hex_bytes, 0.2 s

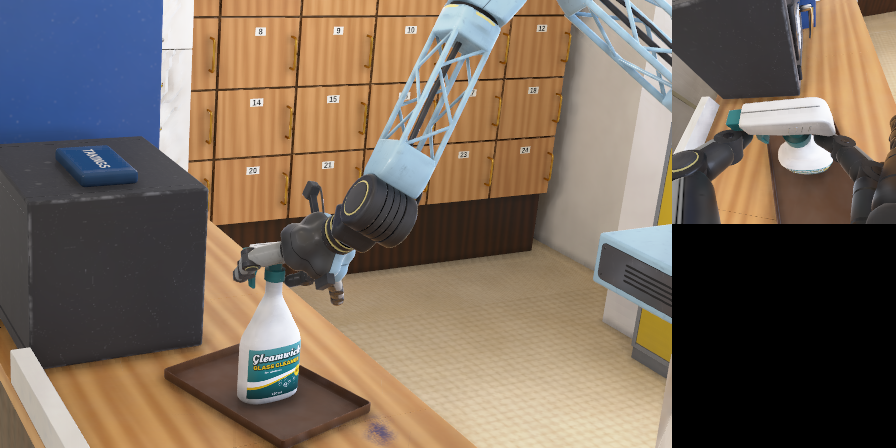R -52 665 1644, -54 62 56, 82 25 51, 72, tips 0 -49 175, 30 119 161, 0 46 178, -30 121 160. Camera 888, 3 33 94, 100 -8 0

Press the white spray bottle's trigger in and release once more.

8008008008008008007F780080080080080C7EE80080080080080F7F7
